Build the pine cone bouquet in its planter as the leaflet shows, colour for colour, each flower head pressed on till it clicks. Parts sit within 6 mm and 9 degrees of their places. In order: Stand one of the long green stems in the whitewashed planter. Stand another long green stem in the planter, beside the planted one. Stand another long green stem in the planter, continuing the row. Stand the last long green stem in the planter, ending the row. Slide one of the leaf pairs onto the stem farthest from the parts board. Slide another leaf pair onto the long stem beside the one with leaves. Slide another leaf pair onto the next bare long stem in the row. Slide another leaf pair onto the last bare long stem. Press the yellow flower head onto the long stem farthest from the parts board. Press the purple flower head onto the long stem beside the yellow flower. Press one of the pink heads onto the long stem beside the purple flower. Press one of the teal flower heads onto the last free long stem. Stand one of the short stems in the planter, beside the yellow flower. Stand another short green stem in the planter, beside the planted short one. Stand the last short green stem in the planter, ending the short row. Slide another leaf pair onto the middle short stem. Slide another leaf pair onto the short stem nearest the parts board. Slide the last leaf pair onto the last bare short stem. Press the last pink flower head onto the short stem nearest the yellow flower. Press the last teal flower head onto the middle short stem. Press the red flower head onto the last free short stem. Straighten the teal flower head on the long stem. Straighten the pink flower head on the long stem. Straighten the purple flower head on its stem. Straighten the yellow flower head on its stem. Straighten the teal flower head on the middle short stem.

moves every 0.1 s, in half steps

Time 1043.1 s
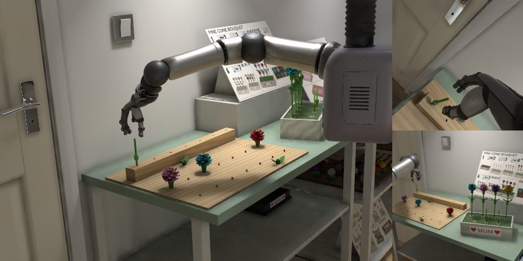C516 R452599604501600500422500563042t512512605i520567606m505566605r492534555e541544616

hold
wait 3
R504496498
hold
R504496498
hold
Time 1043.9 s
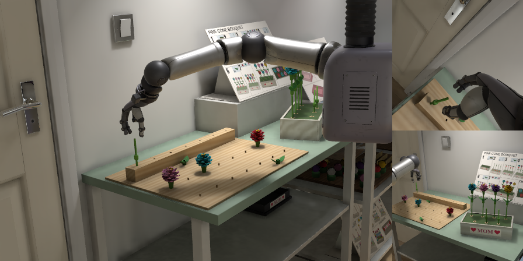C516 R452599604500600500422500563042t512512605i520567606m505566605r492534555e541543616

hold
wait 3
R501524499t500507500i500494500m500495500
R501548499
R501576499t500507500i500494500m500495500e496540499
R501584499t500506500i500493500m500495500
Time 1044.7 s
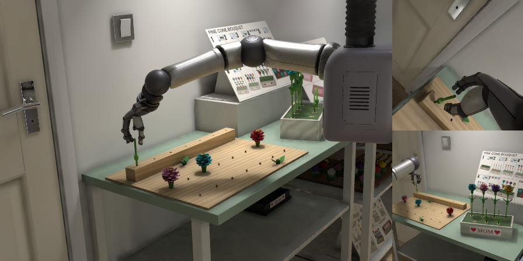C516 R452607604501600500422500563029t512519605i520560606m505561605r492534555e541546616

R501576499t500506500i500494500m500495500
R501556499500500503500t500506500i500493500m500495500
R501532499t500506500i500493500m500495500
Rt500507500i500493500m500495500
Rt500506500i499493500m500495500
